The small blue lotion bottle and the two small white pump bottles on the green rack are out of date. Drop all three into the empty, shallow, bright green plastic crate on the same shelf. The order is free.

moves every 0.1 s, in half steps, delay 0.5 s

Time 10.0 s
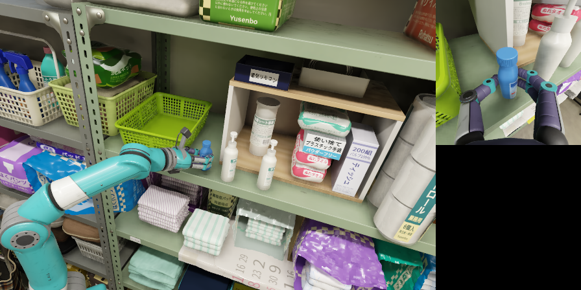C532 R503613415570529565568499427023t500481621i510519623m490518623e410626354

R467456560506488496500
R470472553503490497500
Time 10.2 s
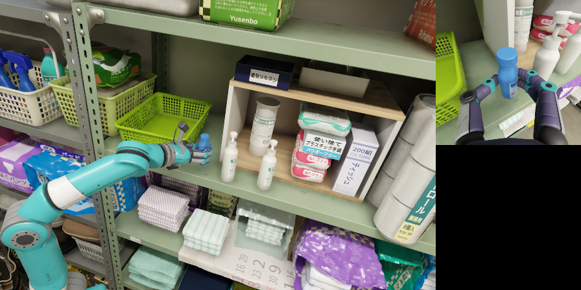C532 R501605415567525569572499430023t500481621i510519623m490518623e410626354

R475486542500492500500
R482494529500494500500
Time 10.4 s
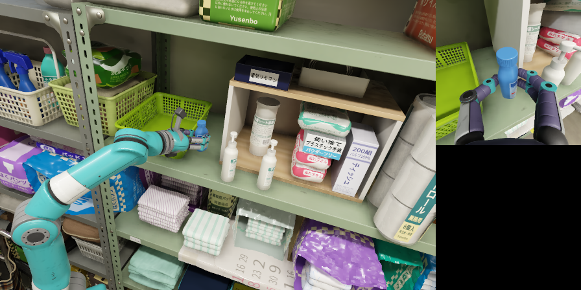C532 R498597420564522573575500434023t500481621i510519623m490518623e414626356

R488496519500494500500
R494498509
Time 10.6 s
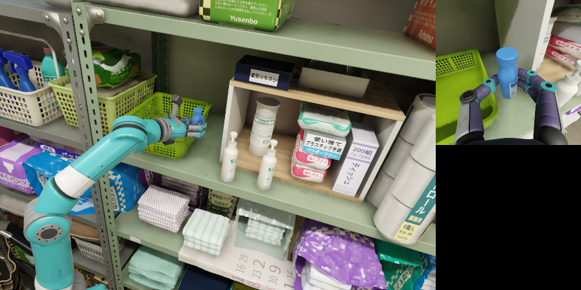C532 R494592426561520576578500437023t500481621i510519623m490518623e418626358

hold
hold
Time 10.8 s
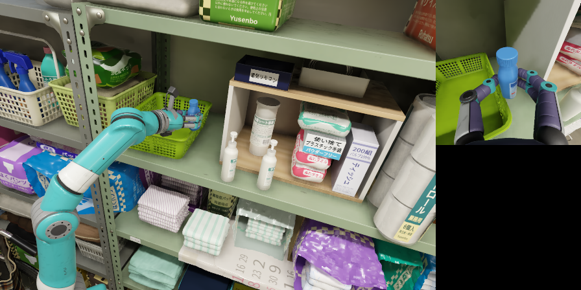C532 R491589432559519578580500440023t500481621i510519623m490518623e421626361

R500500500
R499500502
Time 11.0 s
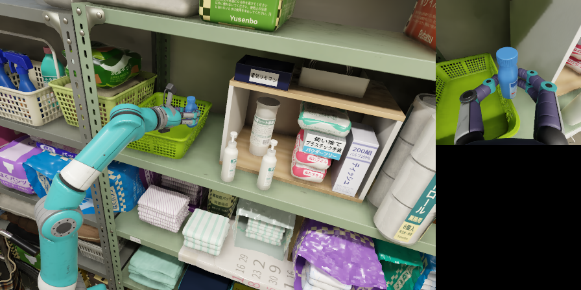C532 R489589435557519580581500442023t500481621i510519623m490518623e422627362

R494502510500498500500
R485504522497496501500
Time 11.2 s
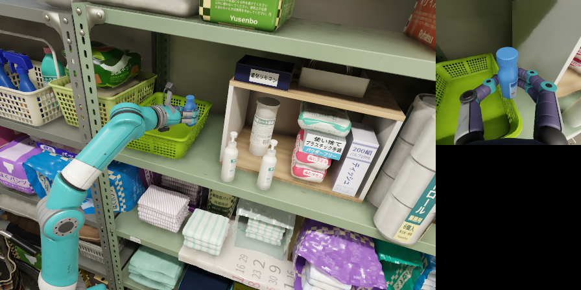C532 R489588435556520580582500443023t500481621i510519623m490518623e423627363

R473508541497492503500
R462514558494488504500
R454522572491486505500
R448532581491486505500
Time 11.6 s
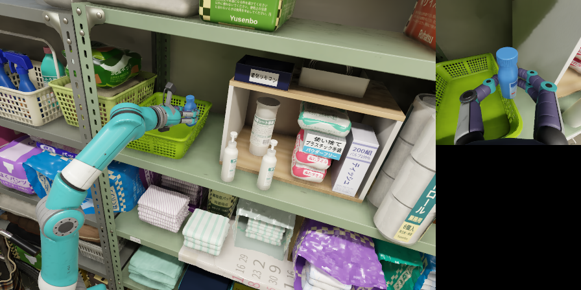C532 R489588436556519580582500443023t500481621i510519623m490518623e423627363

R448540583491486507500
R450542581489486506500
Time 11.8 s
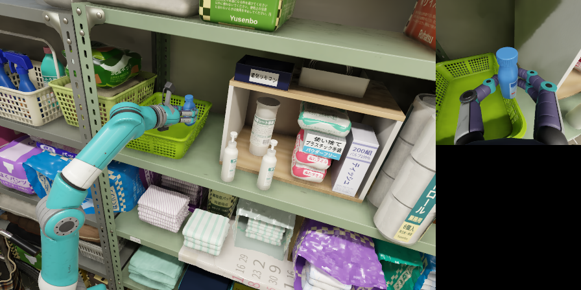C532 R487589438555520581583499444023t500481621i510519623m490518623e423627364

R456544577489486506500
R460546572489488506500
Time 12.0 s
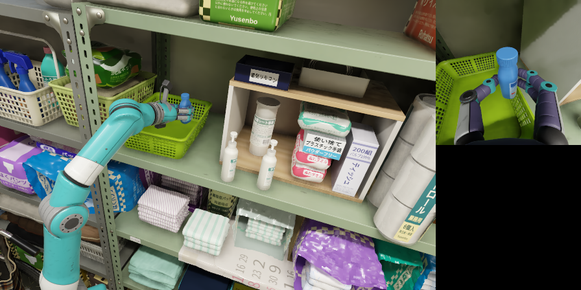C532 R483590444551523583585500447023t500481621i510519623m490518623e424627366

R466546559490490504500
R472542549490492503500
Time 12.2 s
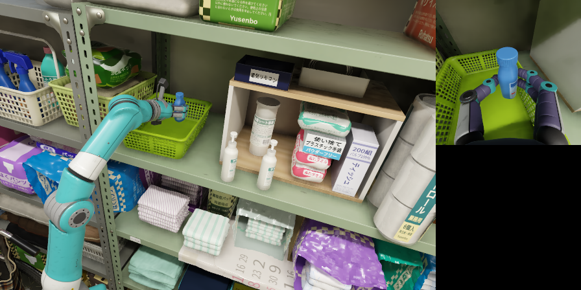C532 R478594453547527584587500452023t500481621i510519623m490518623e425628370

R483538536492496503500
R491532527494498504500
